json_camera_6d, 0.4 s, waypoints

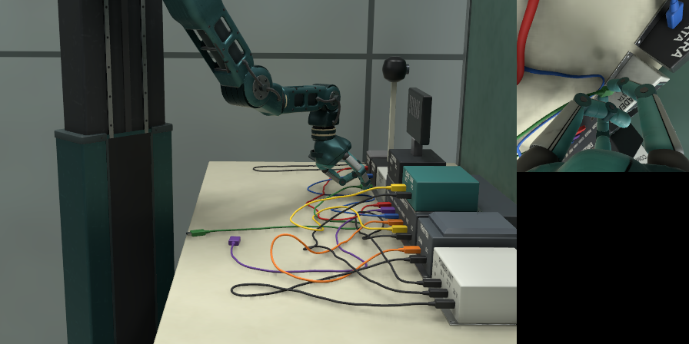R 255 37 1825, 65 74 15, 76 -64 -13, 25, tips 0 30 107, 14 8 151, -14 8 151. Base. Camera 480, 1 -97 -23
{"arm": {"position": [0.255, 0.037, 1.825], "rotation": [0.002, -0.203, 0.979, 0.756, -0.640, -0.135], "gripper": 0.025, "thumb": [0.000, 0.030, 0.107], "index": [0.014, 0.008, 0.151], "middle": [-0.014, 0.008, 0.151]}, "base": [0.000, 0.000, 0.000]}

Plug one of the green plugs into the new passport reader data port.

{"arm": {"position": [0.270, 0.037, 1.826], "rotation": [0.003, -0.205, 0.979, 0.739, -0.659, -0.141], "gripper": 0.009, "thumb": [0.000, 0.030, 0.107], "index": [0.000, -0.001, 0.143], "middle": [0.001, -0.001, 0.142]}, "base": [0.000, 0.000, -0.001]}
